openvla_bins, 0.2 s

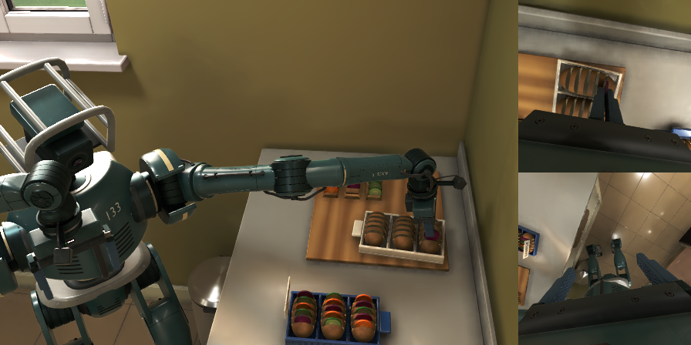R -312 183 1035, 7 79 62, -86 36 -36, 110. L 425 144 1465, 28 78 56, -26 62 -74, 4. Base. Camera 1136, -7 -79 -62

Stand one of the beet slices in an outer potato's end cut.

128 128 128 128 128 128 255 129 134 133 128 128 128 10 128 128 128
